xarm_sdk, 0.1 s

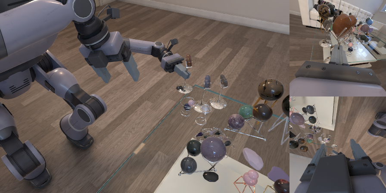R 457 107 289, 13 32 -94, -91 -34 -24, 80. L 486 467 96, 94 -30 -18, -29 -95 9, 3. Camera 787 -199 596, -48 59 -66, 80 61 -3
right.set_servo_cartesian([457.5, 107.3, 288.7, -165.6, 14.3, -65.8])
right.set_gripper_position(724)
left.set_servo_cartesian([485.9, 466.9, 96.1, 154.3, -78.3, 8.4])
left.set_gripper_position(27)

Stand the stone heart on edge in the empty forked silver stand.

right.set_servo_cartesian([457.5, 107.3, 288.7, -165.7, 14.3, -65.8])
left.set_servo_cartesian([513.4, 484.9, 92.1, 154.2, -78.4, 9.9])
left.set_gripper_position(4)
